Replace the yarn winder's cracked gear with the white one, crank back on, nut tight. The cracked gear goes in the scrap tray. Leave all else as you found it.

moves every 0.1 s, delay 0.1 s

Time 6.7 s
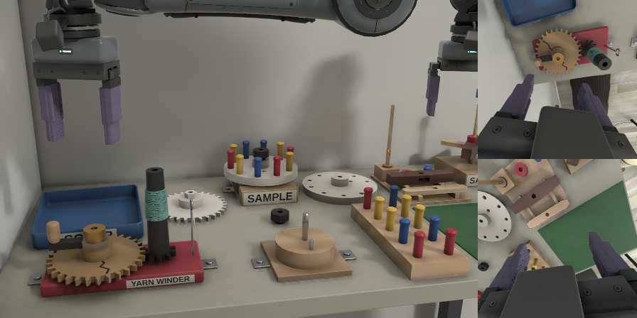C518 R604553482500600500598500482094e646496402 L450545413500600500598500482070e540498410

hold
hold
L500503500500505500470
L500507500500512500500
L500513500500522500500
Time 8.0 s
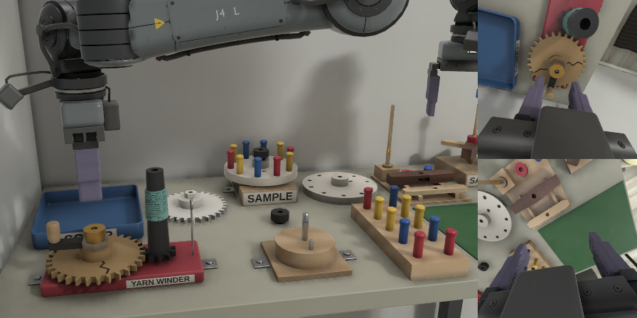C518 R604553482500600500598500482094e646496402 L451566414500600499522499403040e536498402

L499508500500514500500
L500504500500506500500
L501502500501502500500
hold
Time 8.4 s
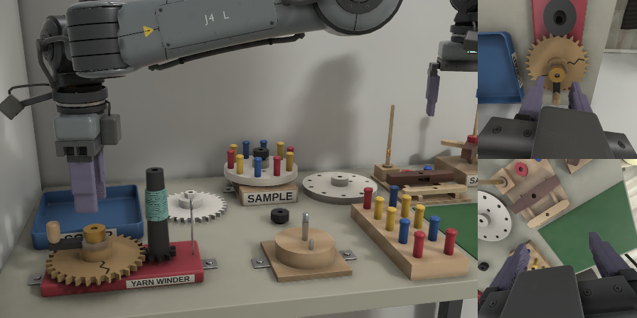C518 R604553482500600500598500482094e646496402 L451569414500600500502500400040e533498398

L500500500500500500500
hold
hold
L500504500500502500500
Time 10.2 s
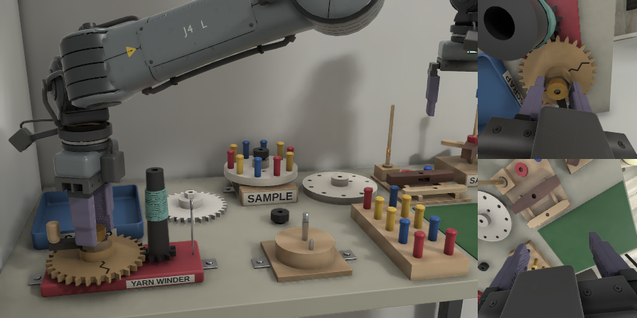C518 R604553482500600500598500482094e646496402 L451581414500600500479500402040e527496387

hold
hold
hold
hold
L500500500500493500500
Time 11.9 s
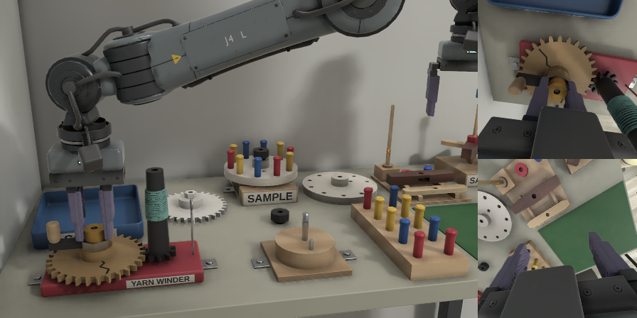C518 R604553482500600500598500482094e646496402 L451581414500600500596500526028e537498407

L500499500500445501500
L500499500500446500500e493498523
L500499500500446500500
L500499500500446500500
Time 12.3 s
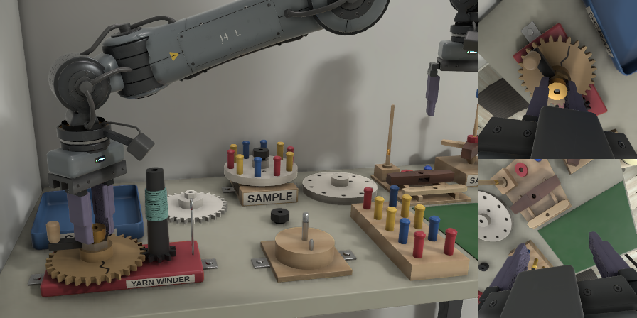C518 R604553482500600500598500482094e646496402 L451581414500600500545500589028e535498416

L500499500500446500500
L500499500500446500500
L500499500500446500500e483489532
L500499500500446500500
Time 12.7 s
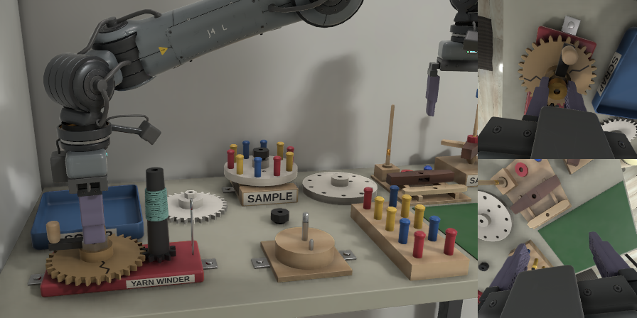C518 R604553482500600500598500482094e646496402 L451581414500600500455500589028e527494431

L500499500500446500500
L500499500500446500500
L500499500500446500500
L500499500500446500500
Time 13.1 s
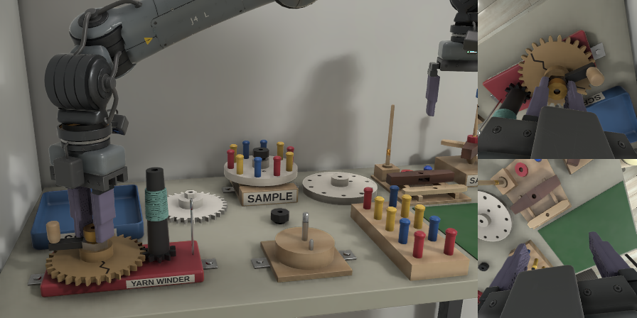C518 R604553482500600500598500482094e646496402 L451581414500600500404500526028e518487444

L500499500500446500500
L500499500500451500500e487489512
L500499500500460500500e497498503
L500499500500474500500
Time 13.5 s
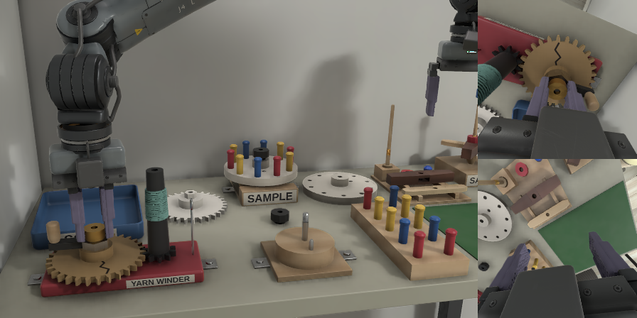C518 R604553482500600500598500482094e646496402 L451581414500600500408500460028e512482449

L500499500500489500500
hold
hold
L500499500500500500510
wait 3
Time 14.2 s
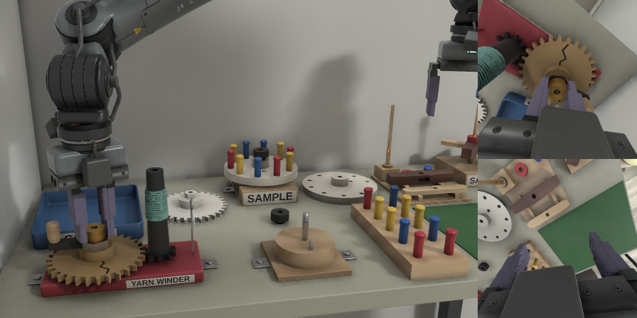C518 R604553482500600500598500482094e646496402 L451581414500600500416500446028e511482450

hold
hold
L500500500500503500500
L500500500500514500500
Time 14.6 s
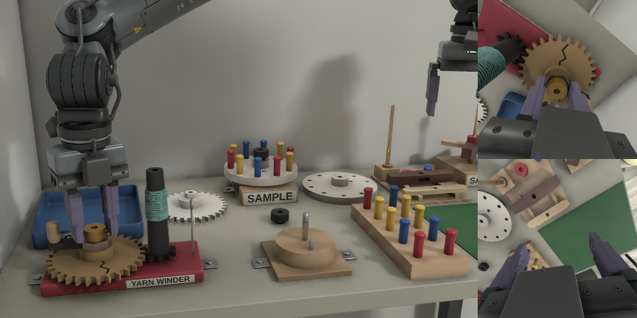C518 R604553482500600500598500482094e646496402 L451580414500600500416500446038e512482450

L500500500500527500500
L501501500500541500500
L500501500500550500500
L500500499500553500500
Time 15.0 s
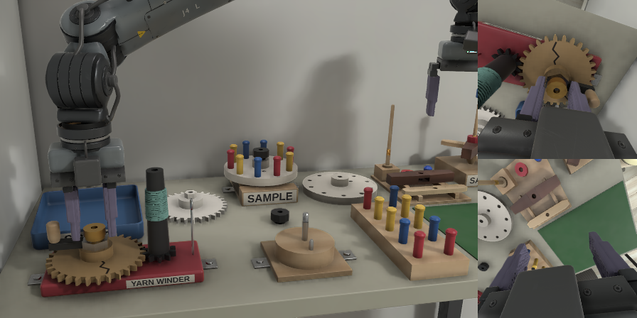C518 R604553482500600500598500482094e646496402 L451581414500600500400500493038e519488443

L500500500500553500500
L500500500500553500500
L500500500500554500500
L500500500500554500500
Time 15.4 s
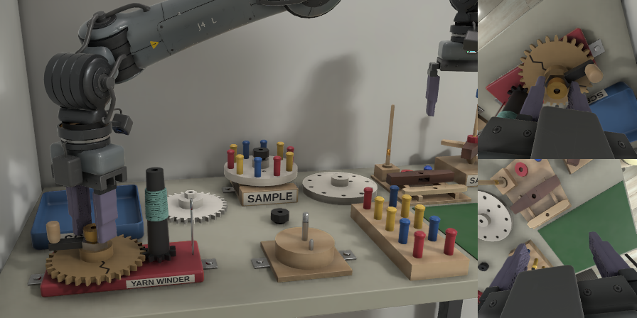C518 R604553482500600500598500482094e646496402 L451580414500600499428500569038e528494430

L500500500501553500500
L500500500501553500500
L499500500500553500500
L500500500500553500500
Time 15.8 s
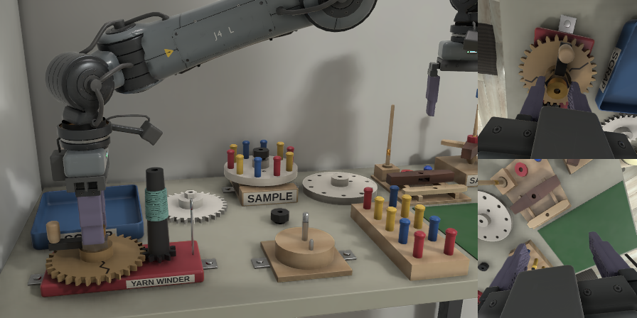C518 R604553482500600500598500482094e646496402 L451581414500600500492500600038e533497420

L500500500501553500500
L500500500501553500500
L499500500501553501500
L499500500501553501500
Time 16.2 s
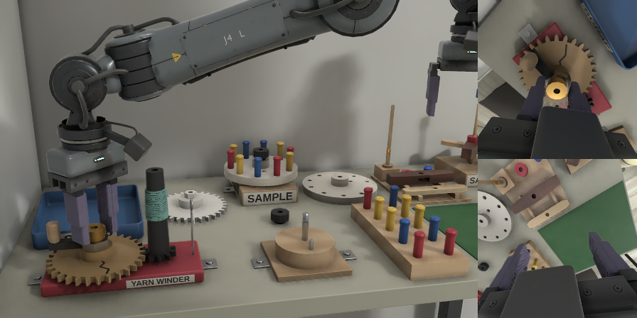C518 R604553482500600500598500482094e646496402 L451581414501600500568500573038e536498410

L500500500500553500500
L500500500500553500500
L500500500500553500500
L500500500500553500500
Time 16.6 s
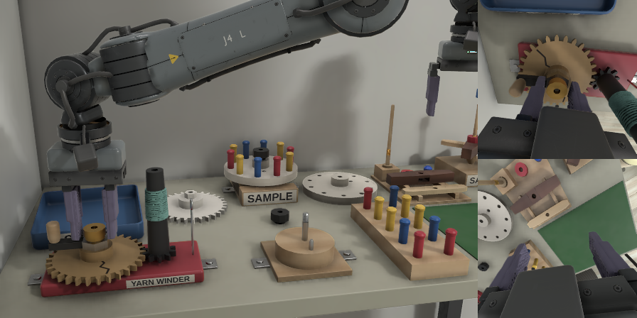C518 R604553482500600500598500482094e646496402 L451581414500600499600500498038e536498402

L500500500501553500500e492499487
L499500500501553500500
L499500501500554500500
L500500500500553500500e485496481
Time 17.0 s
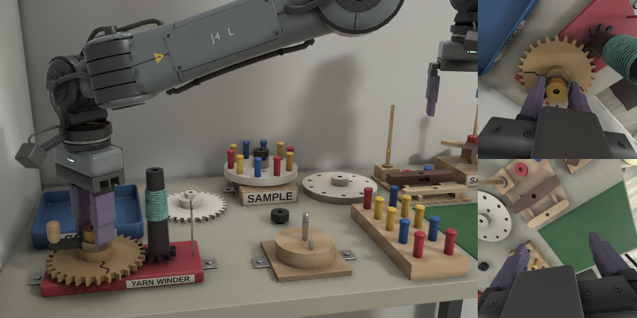C518 R604553482500600500598500482094e646496402 L451581414499600500566500425038e533498394

L500500500500551499500
L500500501500544499500
L500500500501534500500e488496486
L501500500501518500500
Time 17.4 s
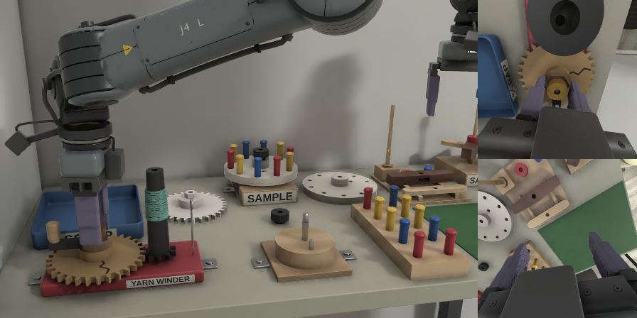C518 R604553482500600500598500482094e646496402 L451581414500600499495499400038e525495385

L501500500500505500500
hold
L499500500500500500462
hold
